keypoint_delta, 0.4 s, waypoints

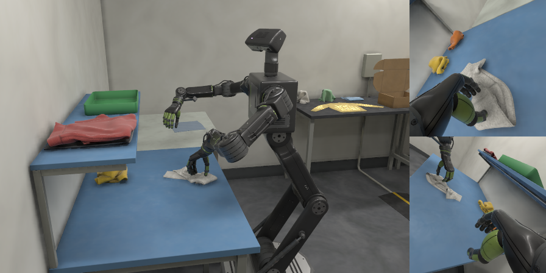R -192 602 2018, -10 97 -23, -34 -25 -91, 51, tips 15 14 124, 21 80 125, 4 80 125, -13 81 121, -28 82 110. L -32 711 1590, 4 100 -3, 83 -5 -55, 44, tips 15 -17 124, 21 -77 125, 4 -76 125, -12 -77 122, -28 -79 109. Base. Camera 1574, 0 31 95, 100 1 0

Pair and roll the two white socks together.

R500500500499499496502501504t500500500i500500500m500500500r500500500l500500500 L497518502493499504518500488t500498500i500502501m500502500r500502500l500502500 B500500500
